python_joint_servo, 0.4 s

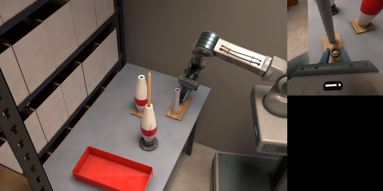R joints 16 77 -35 95 -89 -83 13, 513 -188 60, 36 67 -65, 88 -47 0, 35. Torso joints 561. Base. Camera 531 1066 1325, 11 -70 -71, -99 -15 -1
arm.servo_j([0.279, 1.346, -0.604, 1.650, -1.551, -1.441, 0.225])
arm.gripper.move(0.035)
torso.move(0.561)
base.move(0.000, 0.000, 0.000)

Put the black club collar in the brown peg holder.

arm.servo_j([0.288, 1.379, -0.592, 1.618, -1.546, -1.433, 0.219])
arm.gripper.move(0.025)
